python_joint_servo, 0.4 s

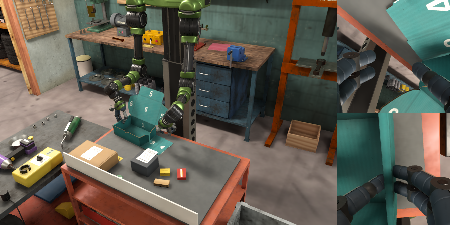R joints -7 0 96 42 -85 97, 484 -91 896, 10 5 -99, -2 -100 -5, 3, tips 0 -15 144, 12 6 145, -12 5 145. L joints 21 12 84 41 -104 135, 453 277 930, -48 -26 -84, 69 -71 -17, 46, tips 0 32 146, 12 -30 147, -12 -31 146. Torso joints 748. Base. Camera 1650 1180 1968, -69 -51 -52, -57 82 -4
right.servo_j([-0.122, -0.001, 1.680, 0.733, -1.480, 1.685])
right.gripper.move(0.003)
right.move_thumb(0.000, -0.015, 0.144)
right.move_index(0.012, 0.006, 0.145)
right.move_middle(-0.012, 0.005, 0.145)
left.servo_j([0.364, 0.214, 1.462, 0.720, -1.818, 2.357])
left.gripper.move(0.046)
left.move_thumb(0.000, 0.032, 0.146)
left.move_index(0.012, -0.030, 0.147)
left.move_middle(-0.012, -0.031, 0.146)
torso.move(0.748)
base.move(0.000, 0.000, 0.000)

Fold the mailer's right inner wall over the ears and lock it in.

right.servo_j([-0.121, 0.003, 1.672, 0.736, -1.489, 1.668])
right.gripper.move(0.000)
right.move_thumb(0.000, 0.012, 0.129)
right.move_index(0.012, -0.015, 0.134)
right.move_middle(-0.012, -0.017, 0.133)
left.servo_j([0.590, 0.378, 0.970, 0.791, -1.650, 2.375])
left.gripper.move(0.054)
left.move_thumb(0.000, 0.036, 0.146)
left.move_index(0.012, -0.035, 0.147)
left.move_middle(-0.012, -0.036, 0.146)
